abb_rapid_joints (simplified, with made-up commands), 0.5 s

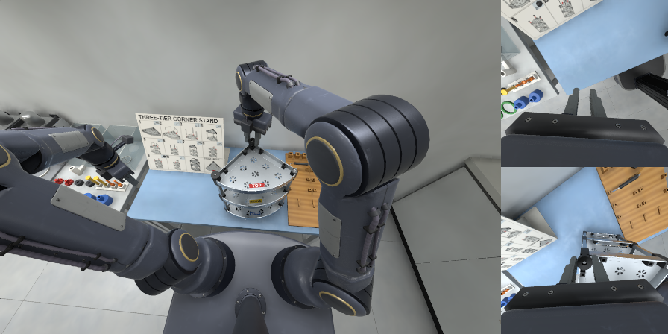R joints -59 42 -36 78 6 76 52, 447 33 340, 0 0 -100, -42 -91 0, 28. L joints 30 8 -12 107 -17 53 -64, 309 476 231, 0 0 -100, -50 -86 0, 20. Torso joints 524. Base. Camera 42 7 785, 55 4 -83, 8 -100 0
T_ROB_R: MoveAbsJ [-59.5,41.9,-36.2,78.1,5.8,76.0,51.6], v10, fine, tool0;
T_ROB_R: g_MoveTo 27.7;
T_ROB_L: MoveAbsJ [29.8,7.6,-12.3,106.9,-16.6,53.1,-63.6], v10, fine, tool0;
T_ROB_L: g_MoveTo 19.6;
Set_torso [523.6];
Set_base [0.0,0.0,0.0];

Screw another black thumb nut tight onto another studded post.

T_ROB_R: MoveAbsJ [-67.2,47.6,-52.0,78.3,17.5,77.5,107.6], v150, fine, tool0;
T_ROB_R: g_MoveTo 0.0;
T_ROB_L: MoveAbsJ [29.8,7.6,-12.3,106.8,-16.6,53.1,-63.6], v10, fine, tool0;
Set_base [0.0,-0.1,0.0];
